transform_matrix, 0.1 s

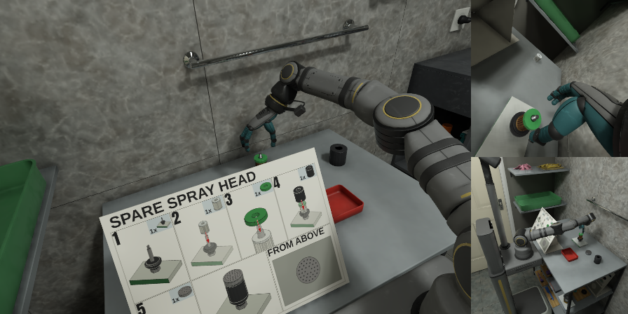R 632 39 150, 0 1 -100, 28 96 0, 64, tips 12 1 104, 18 77 105, 3 78 105. Base. Camera 9 337 575, 79 -28 -55, -39 -91 -10
matrix: -0.960 0.281 -0.001 0.632 0.281 0.960 0.005 0.039 0.002 0.005 -1.000 0.150; gripper: 0.064; thumb: 0.012 0.001 0.104; index: 0.018 0.077 0.105; middle: 0.003 0.078 0.105
base: 0.000 0.000 0.000

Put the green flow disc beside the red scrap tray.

matrix: -0.960 0.281 0.000 0.632 0.281 0.960 0.005 0.039 0.001 0.004 -1.000 0.136; gripper: 0.059; thumb: 0.013 0.008 0.105; index: 0.018 0.073 0.106; middle: 0.003 0.075 0.105
